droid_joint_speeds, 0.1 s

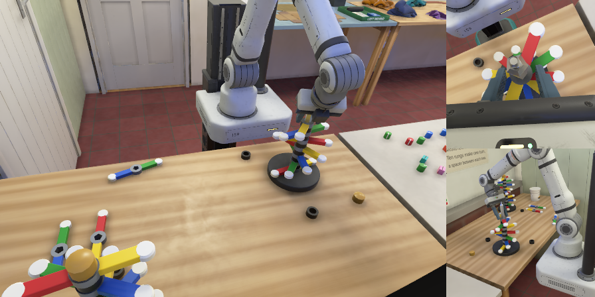R joints -3 17 107 13 87 20, 425 68 1103, -51 19 -84, 36 93 0, 44. Torso joints 520. Base. Camera 983 -379 1522, -73 26 -63, 30 95 5

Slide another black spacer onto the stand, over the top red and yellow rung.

[0.33, 0.19, -0.51, 0.00, 0.41, 0.00, 0.58, 0.000, 0.000, 0.000, 0.00]
